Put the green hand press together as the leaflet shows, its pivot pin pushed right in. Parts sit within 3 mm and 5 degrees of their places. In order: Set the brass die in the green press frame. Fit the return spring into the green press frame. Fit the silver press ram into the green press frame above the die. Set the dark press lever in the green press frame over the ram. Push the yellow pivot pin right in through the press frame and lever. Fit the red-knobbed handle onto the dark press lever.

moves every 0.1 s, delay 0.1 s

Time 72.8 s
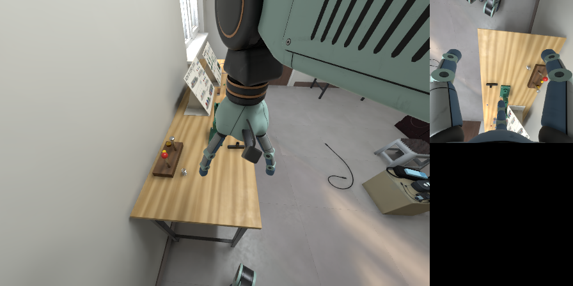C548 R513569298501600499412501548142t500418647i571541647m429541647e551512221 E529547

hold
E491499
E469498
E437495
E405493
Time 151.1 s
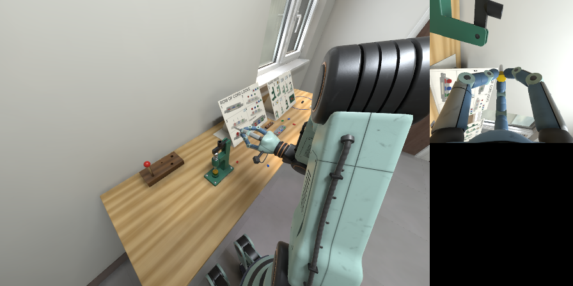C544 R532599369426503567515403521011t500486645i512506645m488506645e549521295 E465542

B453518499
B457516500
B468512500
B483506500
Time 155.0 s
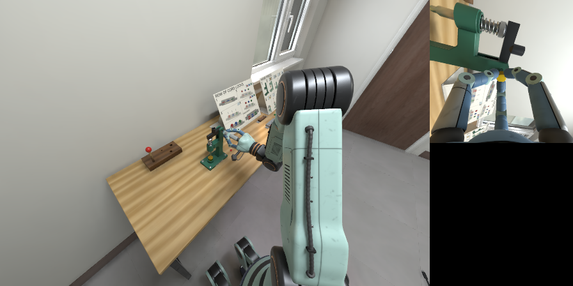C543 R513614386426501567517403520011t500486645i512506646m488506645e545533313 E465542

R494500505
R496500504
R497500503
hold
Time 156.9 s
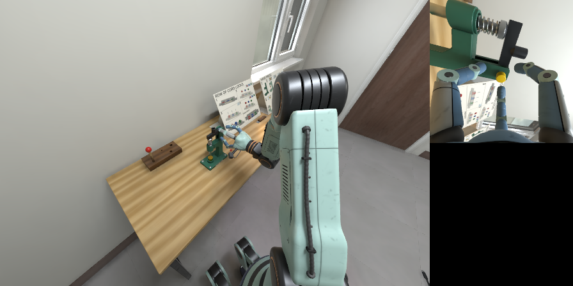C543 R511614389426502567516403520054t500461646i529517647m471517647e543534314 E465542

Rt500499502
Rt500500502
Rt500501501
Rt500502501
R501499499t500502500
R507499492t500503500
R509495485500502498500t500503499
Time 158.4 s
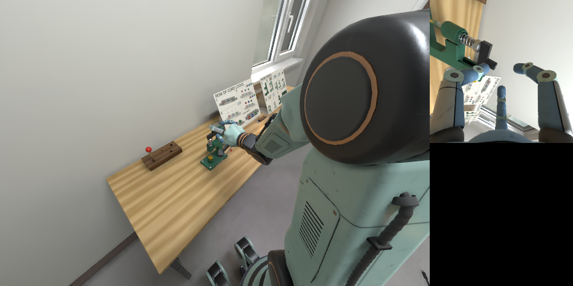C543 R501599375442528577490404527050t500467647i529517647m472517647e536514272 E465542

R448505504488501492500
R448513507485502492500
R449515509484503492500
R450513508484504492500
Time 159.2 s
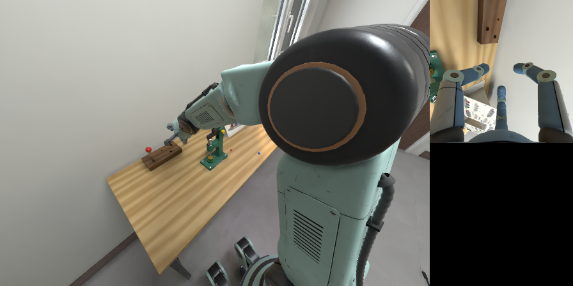C543 R457605378462570560473429565050t500467647i529517647m472517647e527518280 E465542

R455509496483504493500
R456510495482504494500
R457512496482504494500
R459515497482504494500
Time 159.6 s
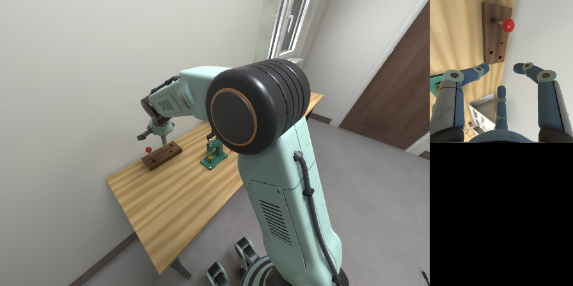C543 R437610376474587541472452583050t500467647i529517647m472517647e512527292 E465542

R460520497482503495500
R467521498486502496500
R479519501491501498500
R490513501495501499500
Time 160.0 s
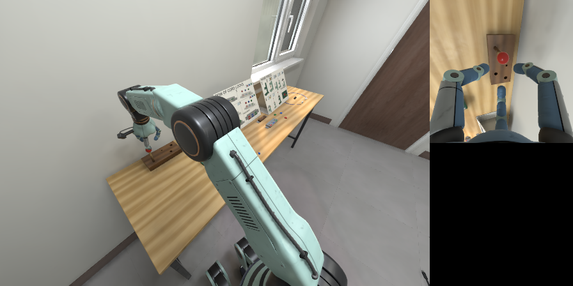C543 R421618373484597519473477594050t500467647i529517647m472517647e495546304 E465542

R496506501
R498501501
hold
hold
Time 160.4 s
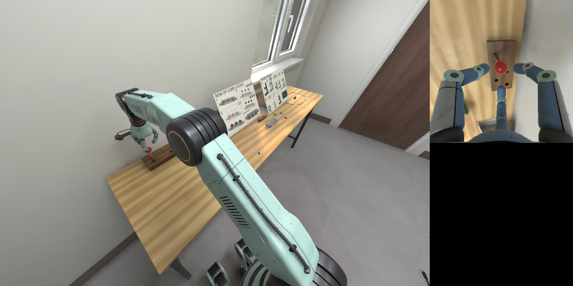C543 R418622373485598515474482595050t500467647i529517647m472517647e491552306 E465542

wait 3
R499508501
R498516502
R498519502
R498517502
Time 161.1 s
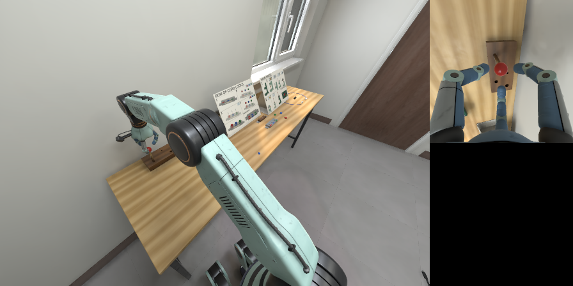C543 R417625374485598515474482595050t500467647i529517647m472517647e491554307 E465542

R498511502
R499506501
hold
hold
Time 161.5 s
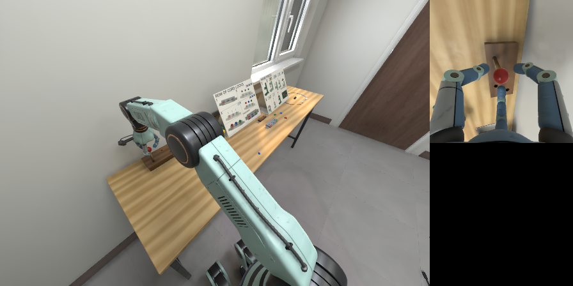C543 R416631374485598515474482595050t500467647i529517647m472517647e490556308 E465542

hold
Rt500512500i489494500m510494500
hold
Rt500513500i489493500m511494500
Rt500503499i496497498m504498499
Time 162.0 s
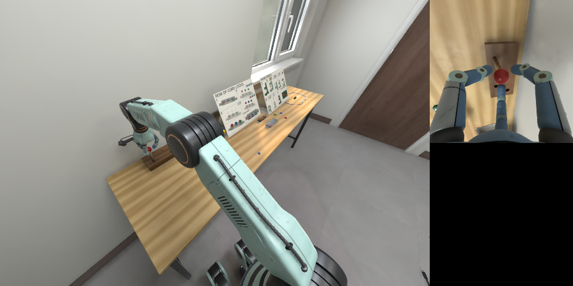C543 R416631374485598515474482595034t500476647i522513647m478513647e490556308 E465542

Rt500509496i488493494m511493495
Rt500515492i480489488m519489489
Rt500519491i477487486m523487486
Rt500519491i477487486m523487486
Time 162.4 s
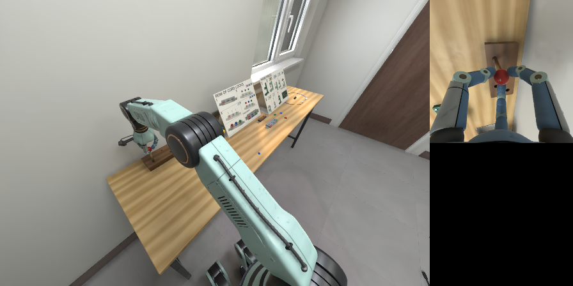C543 R416631374485598515474482595025t500480646i518510646m482510646e490556308 E465542

R500496500
R500489500t500518491i477486486m523486486
R500481500t500519490i476486485m524486485
R500473500
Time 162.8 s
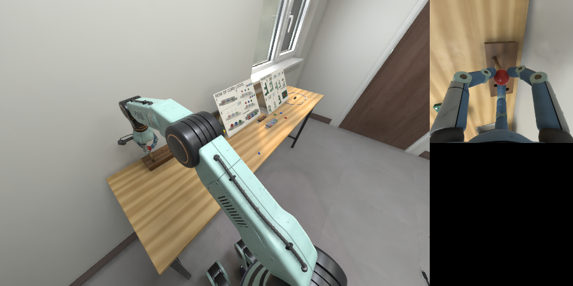C543 R416629374485598515474482595024t500481646i517510646m482511646e490555308 E465542

R500476500i475485484m525485484
hold
R500498500
hold
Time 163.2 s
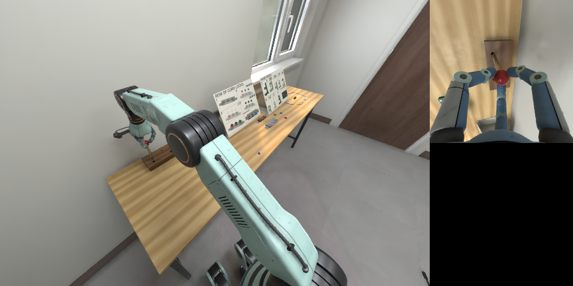C543 R416620374485598515474482595024t500481646i517510646m482510646e490554307 E465542

hold
R509493501
R519485501
R530476502
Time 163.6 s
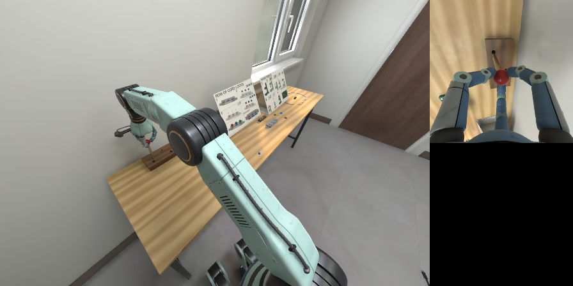C543 R419618375485598515474482595024t500481646i517510646m482510646e492553307 E465542

R538470503
R543468504
R544468504
R544468505
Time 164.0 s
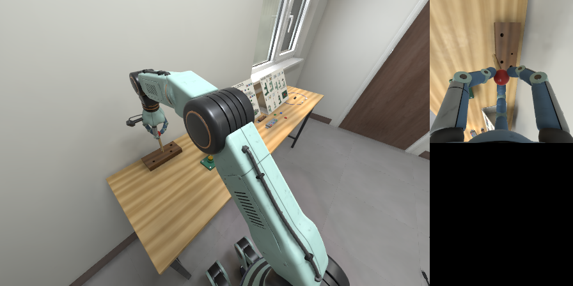C543 R436605377485598515474481595024t500481646i517510646m482510646e502540303 E465542

R544467506
R544466507
R542467507500499499500
R544468508
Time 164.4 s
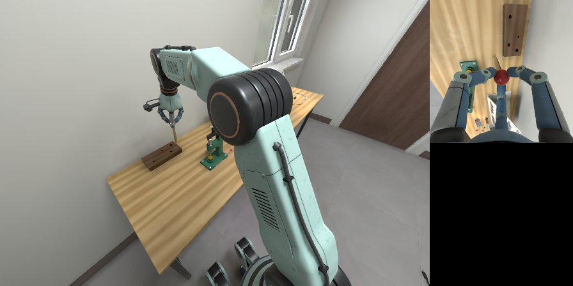C543 R455591379484598515474482595024t500481646i517510646m482510646e514531299 E465542

R546470507
R549474506500500499500
R551478505
R551480505t500520490i476485485m525486484
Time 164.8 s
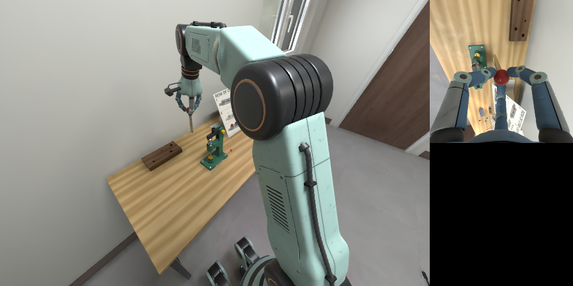C543 R479577383485598515473482594024t500481646i517510646m482510646e525524295 E465542

R549482504500500499500
R539488503
R527494502
R515497501
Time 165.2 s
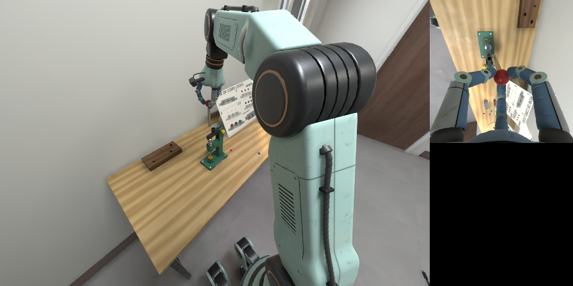C543 R495572384485598515472482594024t500481646i517510646m482510646e529522293 E465542

R506499501500500499500
hold
R500500500
hold
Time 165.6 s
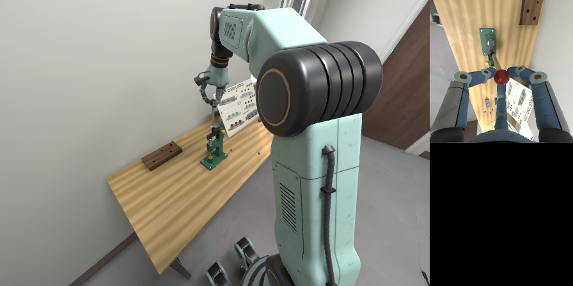C543 R498571385486598515472482594024t500481646i517510646m482510646e530522293 E465542

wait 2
R501504499
R502508498
R501510498
R500511499
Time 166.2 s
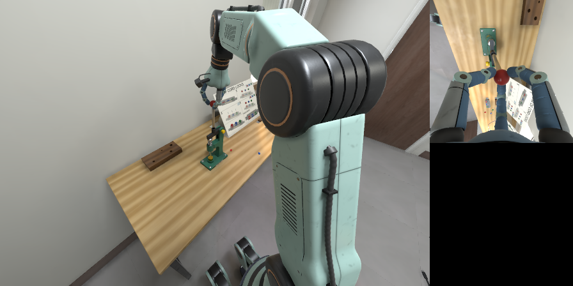C543 R499573384486598515472482594024t500481646i517510646m482510646e531522292 E465542

R500513500
R500514500
R500511500
R500506500
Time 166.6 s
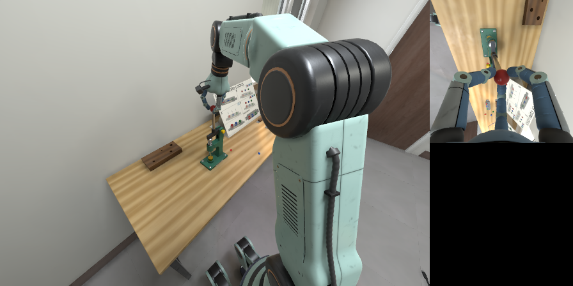C543 R499580384486598515472482594024t500481646i517510646m482510646e531521291 E465542

hold
hold
hold
Rt500515493i481489490m519488489
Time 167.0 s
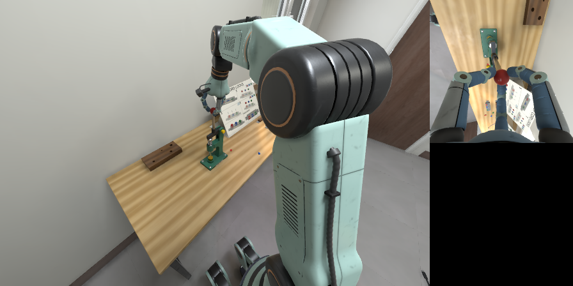C543 R499581384486598515472482594024t500481646i517510646m483511646e531521291 E465542

Rt500505498i493496497m507496497
Rt500499500i501500500m499501500
Rt500497500i503501500m497502500
Rt500495500i504502500m496502500
Rt500482500i515509500m485508500
Rt500479500i518511500m483510500
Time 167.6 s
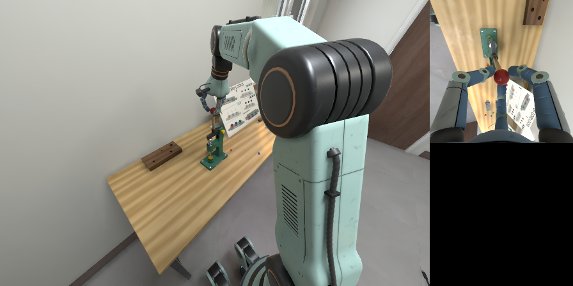C543 R499581384486598515472482594030t500477646i520511646m480512646e531521291 E465542

Rt500484500i514508500m486508500
Ri507504500
hold
R500499500
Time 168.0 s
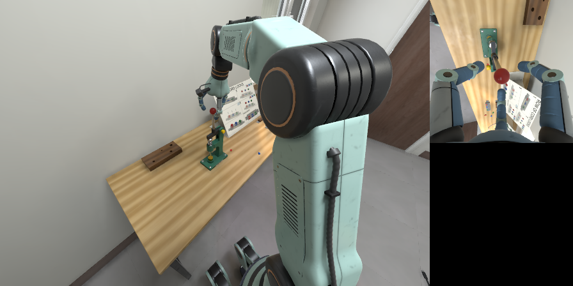C543 R499581384486598515472482594068t500457646i536521646m464521646e531521291 E465542

R500493500
R501485498
R504475491
R507467482
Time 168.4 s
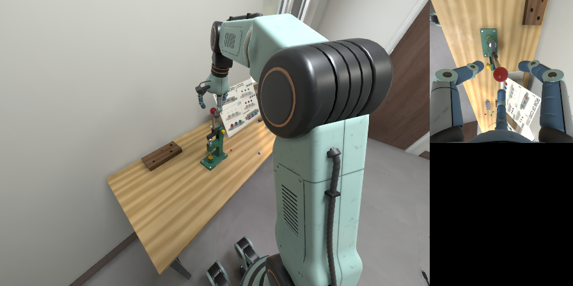C543 R499577384486598515472482594070t500457646i537521647m463522646e531521291 E465542

R510467471
R512473466
R510481472
R506489482
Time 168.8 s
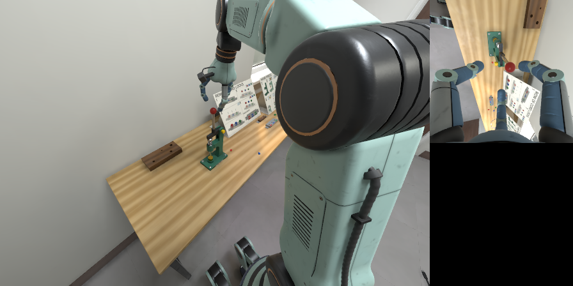C543 R503564372486598515472481594070t500457646i537521647m463522646e534516280 E465542

R502495493
hold
R500500500
hold
